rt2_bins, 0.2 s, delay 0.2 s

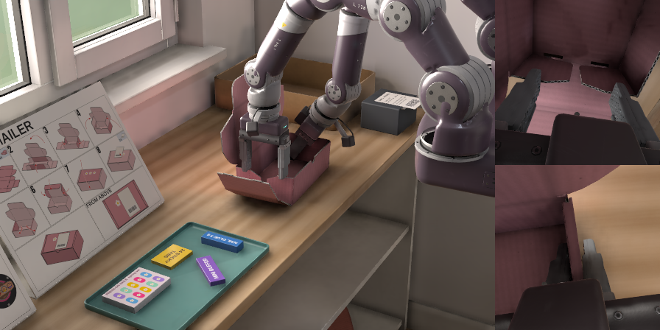R 505 -123 31, 57 -8 -82, 1 -99 11, 16. L 483 90 80, 0 0 -100, -100 0 0, 79. Base. Camera -238 1553 877, 42 -80 -44, -89 -45 -2

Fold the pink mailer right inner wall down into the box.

0 127 128 124 128 128 128 221 128 128 128 128 128 128 38 128 128 128
